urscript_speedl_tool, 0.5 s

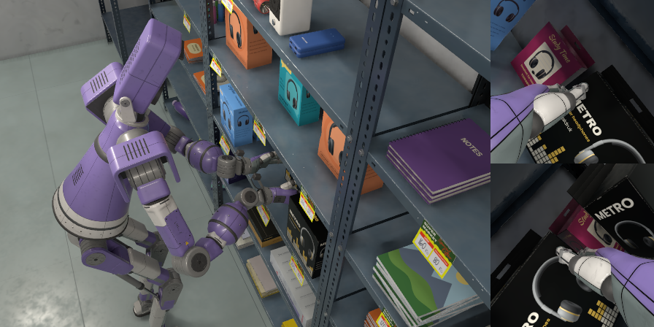R 183 1330 1244, 47 18 87, 86 12 -49, 33, tips 68 88 87, 32 132 108, 6 140 115, -21 133 109. L 146 1327 1302, 91 15 -39, -37 -15 -92, 34, tips 69 -88 86, 32 -132 108, 6 -140 115, -21 -133 109. Base. Camera 1467, 0 71 71, 100 0 0

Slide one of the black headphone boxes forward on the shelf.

speedl(in_tool([-0.033, -0.024, -0.024, -0.04, 0.01, 0.01]), a=5) # right
rq_move(206) # right
set_thumb([0.000, 0.000, 0.000]) # right
set_index([0.000, -0.003, 0.000]) # right
set_middle([0.000, 0.000, 0.000]) # right
set_ring([0.000, 0.000, 0.000]) # right
speedl(in_tool([-0.032, 0.020, -0.022, -0.04, -0.01, 0.01]), a=5) # left
rq_move(207) # left
set_thumb([0.000, 0.000, 0.000]) # left
set_index([-0.001, 0.002, 0.000]) # left
set_middle([0.000, 0.000, 0.000]) # left
set_ring([0.000, 0.000, 0.000]) # left
set_base([0.000, 0.000, 0.000])
